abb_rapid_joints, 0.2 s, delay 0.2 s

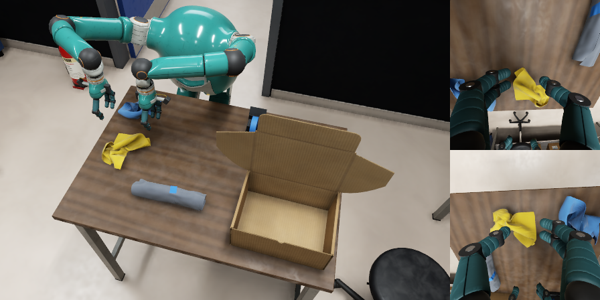R joints 138 75 -85 100 -70 95 55, 518 -206 160, 8 -1 -100, -100 0 -8, 48, tips 0 -33 145, 12 32 146, -12 32 147. L joints 147 41 -91 82 -65 89 70, 519 -16 157, 8 1 -100, 100 -1 8, 47, tips 0 33 145, 12 -31 147, -12 -32 147. Torso joints 351. Base. Camera 1321 470 1184, -58 -15 -80, -25 97 1
T_ROB_R: MoveAbsJ [138.3,74.8,-84.9,100.2,-69.9,94.9,55.4], vmax, fine, tool0;
T_ROB_R: g_MoveTo 48.2;
T_ROB_R: Set_thumb [0.0,-33.1,145.3];
T_ROB_R: Set_index [11.5,32.2,146.4];
T_ROB_R: Set_middle [-11.5,32.2,146.7];
T_ROB_L: MoveAbsJ [146.5,40.7,-90.6,81.7,-64.6,88.5,69.7], vmax, fine, tool0;
T_ROB_L: g_MoveTo 47.1;
T_ROB_L: Set_thumb [0.0,32.8,145.5];
T_ROB_L: Set_index [11.5,-31.3,146.5];
T_ROB_L: Set_middle [-11.5,-31.7,146.7];
Set_torso [351.3];
Set_base [0.0,0.0,0.0];

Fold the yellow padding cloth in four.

T_ROB_R: MoveAbsJ [135.4,73.0,-85.6,99.5,-70.7,92.9,55.5], vmax, fine, tool0;
T_ROB_R: g_MoveTo 48.4;
T_ROB_R: Set_thumb [0.0,-33.4,145.4];
T_ROB_R: Set_index [11.5,32.1,146.4];
T_ROB_R: Set_middle [-11.5,32.1,146.7];
T_ROB_L: g_MoveTo 47.5;
T_ROB_L: Set_thumb [0.0,32.7,145.5];
T_ROB_L: Set_index [11.5,-31.5,146.5];
T_ROB_L: Set_middle [-11.5,-31.3,146.7];
Set_base [0.0,-0.1,0.0];
